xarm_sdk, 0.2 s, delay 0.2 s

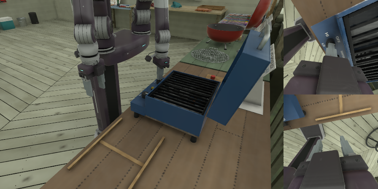R 199 -397 217, 0 1 -100, 0 -100 -1, 60. L 320 -34 141, 0 0 -100, 84 -54 0, 0. Base. Camera 674 -803 594, -43 70 -56, 85 52 0
right.set_servo_cartesian([198.6, -397.4, 216.6, -179.5, 0.1, -0.1])
right.set_gripper_position(547)
left.set_servo_cartesian([319.7, -34.4, 141.2, -179.8, 0.1, 57.0])
left.set_gripper_position(0)
base.move(0.0, 0.0, 0.0)

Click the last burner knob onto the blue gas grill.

right.set_servo_cartesian([198.7, -397.5, 216.1, -179.5, 0.1, -0.1])
left.set_servo_cartesian([319.6, -33.9, 141.2, -179.7, 0.0, 57.0])
left.set_gripper_position(362)
base.move(0.2, 0.0, 0.0)
